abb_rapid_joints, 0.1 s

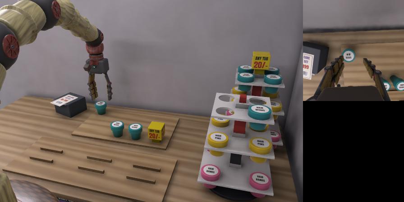R joints -19 50 17 50 -1 63 10, 778 250 114, 0 -1 -100, 15 -99 1, 68. Torso joints 259. Base. Camera -122 -487 618, 80 42 -43, 45 -89 -4
MoveAbsJ [-18.6,50.4,17.0,49.9,-0.7,62.5,10.4], vmax, fine, tool0;
g_MoveTo 68.4;
Set_torso [258.7];
Set_base [0.0,0.0,0.0];

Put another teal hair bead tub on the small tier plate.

MoveAbsJ [-19.7,53.2,15.8,47.2,-0.5,63.1,11.3], vmax, fine, tool0;
Set_base [0.2,0.2,0.0];
